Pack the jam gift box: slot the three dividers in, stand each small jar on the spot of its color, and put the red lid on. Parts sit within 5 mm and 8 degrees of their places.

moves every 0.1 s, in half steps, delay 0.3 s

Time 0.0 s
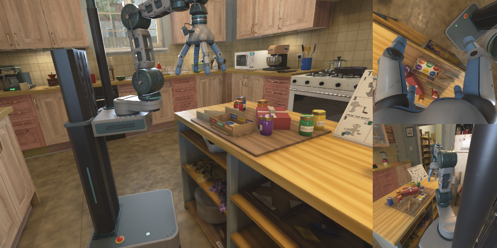C519 R512515457500600500482500598160t500407658i593500658m500593658r407500658e448461488

hold
B500500498
B500500492
B500500483
B500500474
R499500499 B500500467
B500500460
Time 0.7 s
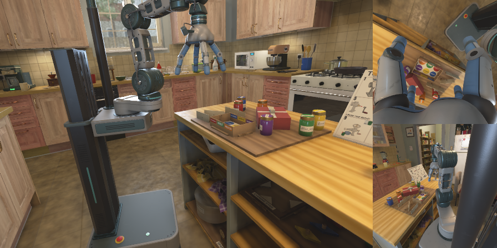C519 R511515456500600500484500599160t500407658i593500658m500593658r407500658e447461488

B500500453
B500500447
B500500441
R499500499 B500500436
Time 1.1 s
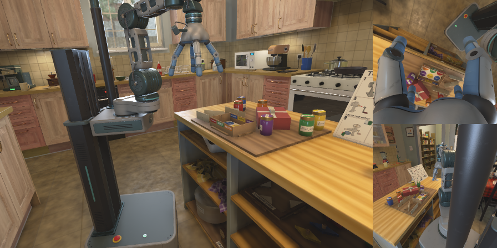C519 R505515444500600500494500600160t500407658i593500658m500593658r407500658e445461484

B500500431
B500500427
B500500423
B500500420
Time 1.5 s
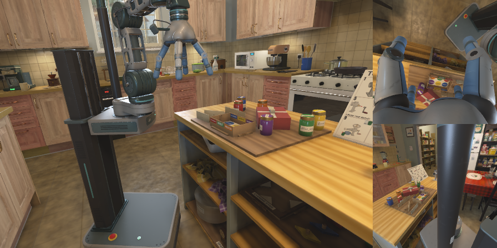C519 R492515426500600500513500599160t500407658i593500658m500593658r407500658e441461477

B500500419
B500500418
B500500417
B500500418
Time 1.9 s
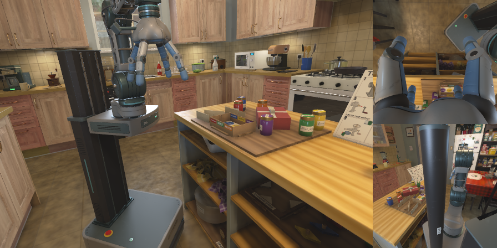C519 R471515407500600500536500593160t500407658i593500658m500593658r407500658e433461468

B500500420
B500500422
B500500424
B500500428
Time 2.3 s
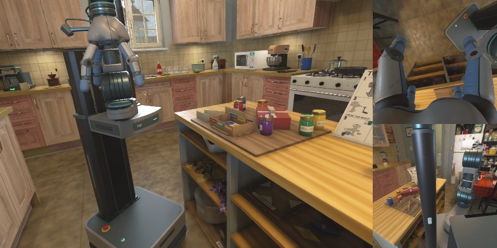C519 R444515393500600500558500582160t500407658i593500658m500593658r407500658e423461462

B500500433
B500500439
B500500445
B500500451
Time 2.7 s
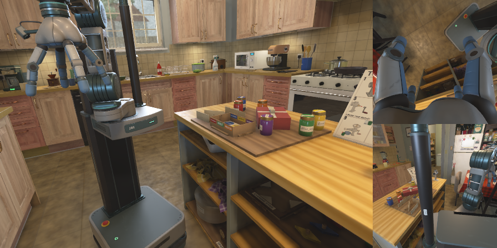C519 R418515387500600500575500566160t500407658i593500658m500593658r407500658e413461458

B500500457
B500500464
R501500499 B500500472
B500500480
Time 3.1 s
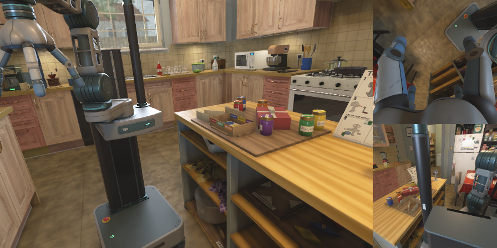C519 R399515386500600500585500553160t500407658i593500658m500593658r407500658e404461457

R503500500 B500500489
B501500496
B509500500
B522500500
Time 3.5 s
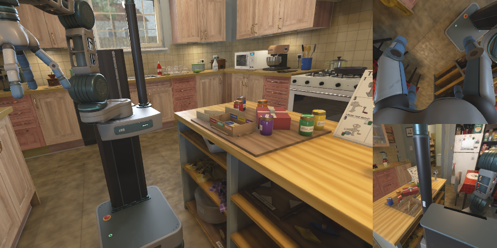C519 R389515386500600500589500546160t500407658i593500658m500593658r407500658e400461457

B535500500
B546500500
B555500501
B559500500
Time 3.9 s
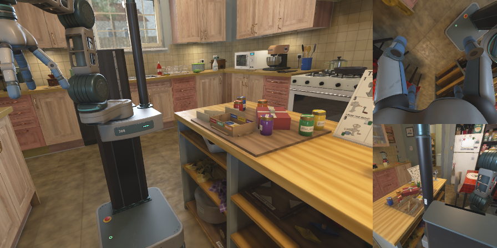C519 R392515381500600500589500546160t500407658i593500658m500593658r407500658e402461453

B559500500
B555500500
B547500500
B537500500
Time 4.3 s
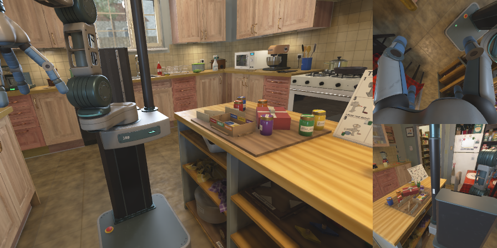C519 R403515359500600500589500546160t500407658i593500658m500593658r407500658e412461433

B524500500
B510500500
B501500504
B500500510
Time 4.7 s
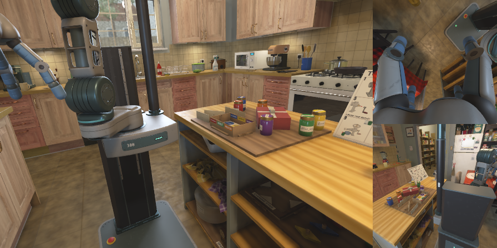C519 R412515342500600500589500546160t500407658i593500658m500593658r407500658e422461414

B502500518
B504500525
R503500500 B505500532
B505500538
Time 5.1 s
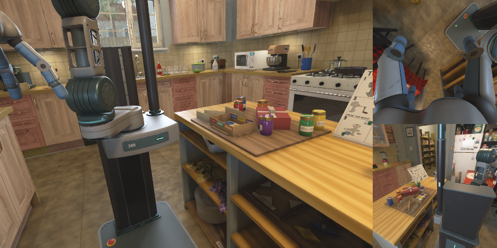C519 R414515341500600500588500548160t500407658i593500658m500593658r407500658e424461412

B506500545
B507500550
B508501556
R501498499 B508501561
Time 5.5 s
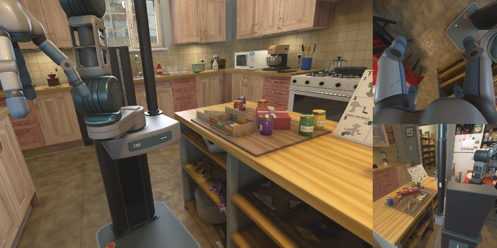C519 R428515339500600500583500556160t500407658i593500658m500593658r407500658e429461410

B509501565
R501500501 B510501569
B511501573
B511501576
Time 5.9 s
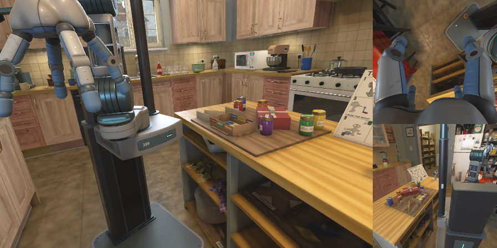C519 R452515338500600500571500570160t500407658i593500658m500593658r407500658e439461409

B511501579
B511501581
B511501582
B512501583
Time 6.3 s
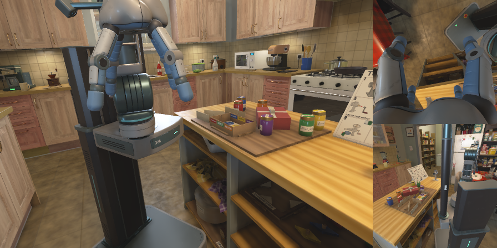C519 R481515343500600500554500584160t500407658i593500658m500593658r407500658e453461409

B512501583
B512501583
B511501581
B511501580
